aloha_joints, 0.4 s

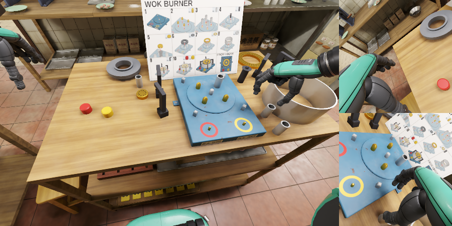R joints 128 105 -113 118 99 -63 -22, 417 -387 110, 0 0 -100, 83 56 0, 58, tips 15 11 125, 24 83 126, 7 83 126, -10 41 65, -21 39 59. L joints 100 72 -78 111 71 -73 41, 542 298 178, 0 0 -100, -100 -1 0, 96, tips 15 12 123, 21 -106 124, 4 -106 125, -13 -107 122, -28 -104 102. Torso joints 220. Base. Head -10 42. Camera 147 -14 424, 62 -13 -78, -17 -99 3
[1.739, 1.263, -1.363, 1.934, 1.243, -1.276, 0.715, 1.00, 0.015, 0.012, 0.123, 0.021, -0.106, 0.124, 0.004, -0.106, 0.125, -0.013, -0.107, 0.122, -0.028, -0.104, 0.102, 2.235, 1.831, -1.980, 2.061, 1.728, -1.102, -0.376, 0.60, 0.015, 0.011, 0.125, 0.024, 0.083, 0.126, 0.007, 0.083, 0.126, -0.010, 0.041, 0.065, -0.021, 0.039, 0.059, 0.220, 0.000, 0.000, 0.000, -0.171, 0.741]

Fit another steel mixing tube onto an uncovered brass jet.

[1.739, 1.261, -1.363, 1.932, 1.242, -1.277, 0.715, 1.00, 0.015, 0.012, 0.123, 0.021, -0.106, 0.124, 0.004, -0.106, 0.125, -0.013, -0.107, 0.122, -0.028, -0.104, 0.102, 2.194, 2.069, -1.911, 2.080, 1.815, -1.245, -0.684, 0.61, 0.015, 0.011, 0.125, 0.024, 0.083, 0.126, 0.007, 0.084, 0.126, -0.010, 0.040, 0.066, -0.021, 0.039, 0.060, 0.220, 0.000, 0.000, 0.000, -0.171, 0.741]
